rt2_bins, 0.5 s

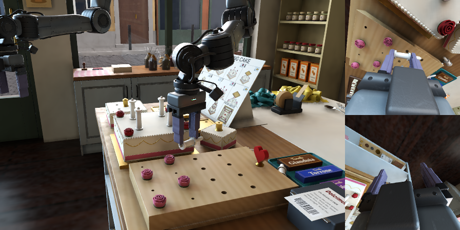R 508 -332 946, 0 0 -100, 0 -100 0, 94. L 438 280 879, 0 0 -100, -93 37 0, 44. Base. Camera 1091 589 1182, -84 -45 -32, -47 88 0

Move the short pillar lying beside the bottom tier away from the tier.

0 128 128 128 128 128 128 0 124 148 129 129 128 204 163 128 128 128
